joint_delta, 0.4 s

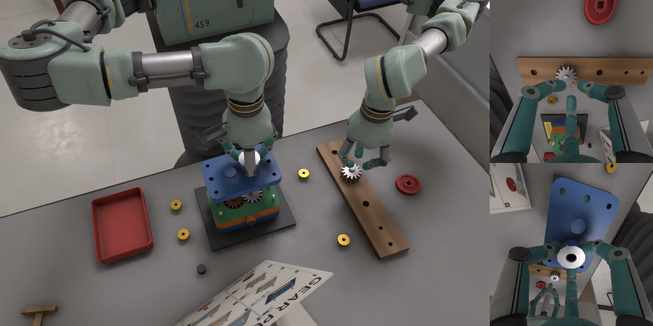R joints 104 21 -97 106 -110 102 66, 449 -45 188, 0 0 -100, -97 25 0, 36, tips 0 -26 145, 22 13 145, -22 13 145. L joints 85 44 -89 110 -128 108 62, 470 203 100, 0 -1 -100, 87 50 0, 22, tips 0 19 147, 16 -9 146, -16 -10 147. Torso joints 322. Base. Camera 864 -162 763, -57 15 -80, 31 95 -5

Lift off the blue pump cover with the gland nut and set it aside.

R514545486493503504449485t500529484i465479474m536480474 L500500500501500500501500t500500500i500500500m500500500 B500500500
